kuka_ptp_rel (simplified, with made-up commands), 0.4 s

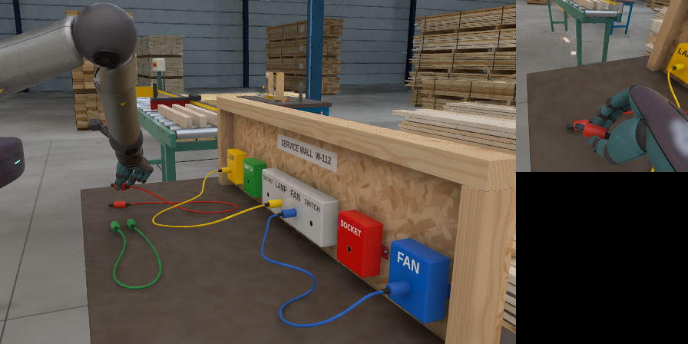R joints 10 74 56 115 -17 -1 -30, 292 385 89, -44 30 -84, 40 91 12, 13, tips 15 32 124, 23 60 125, 6 61 125, -10 42 56, -22 42 51. Torso joints 767. Base. Camera 602 -848 412, 5 97 -23, 100 -5 0

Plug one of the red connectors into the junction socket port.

PTP_REL {A1 0.95, A2 -6.92, A3 -2.10, A4 5.51, A5 8.19, A6 -12.95, A7 6.21}
GRIP(0.0)
